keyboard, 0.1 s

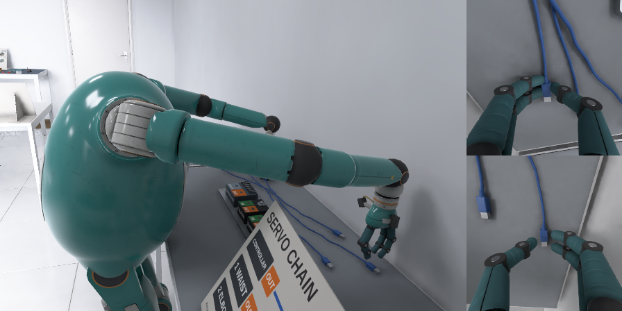R 409 531 754, 0 100 1, 90 0 44, 21, tips 0 -20 145, 12 19 146, -12 18 146. L 172 567 1318, -1 100 1, -100 -1 3, 8, tips 0 17 145, 12 -8 145, -12 -8 146. Base. Camera 582, 2 34 94, 100 -5 0

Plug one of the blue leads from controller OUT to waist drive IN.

R> a1 f8 w1 x1 L> x8
